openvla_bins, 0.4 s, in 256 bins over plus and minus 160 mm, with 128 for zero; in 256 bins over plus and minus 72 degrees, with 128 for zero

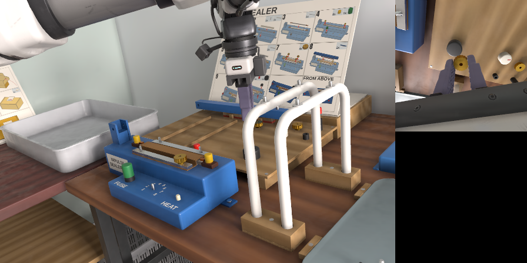R 105 -40 761, 16 93 34, 28 -37 89, 23. Base. Camera 328, -15 -93 -33

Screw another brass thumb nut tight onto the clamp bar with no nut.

99 137 117 119 73 109 1 128 128 128
